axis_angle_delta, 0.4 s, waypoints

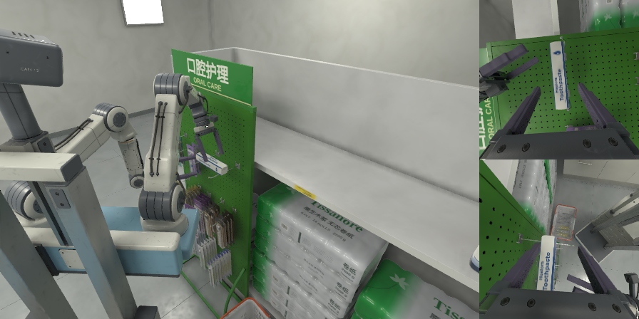R 681 -279 64, -30 -32 -90, -73 69 0, 78. L 704 -180 -8, 46 -89 -1, 0 1 -100, 77. Camera -272 -425 627, 85 3 -52, 4 -100 1

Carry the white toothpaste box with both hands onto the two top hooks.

right position: -2.4 2.2 2.8; rotation: 0.02 0.03 -1.00 0.5
left position: -2.7 2.9 0.3; rotation: -0.97 -0.24 -0.11 0.5; gripper: 8.0
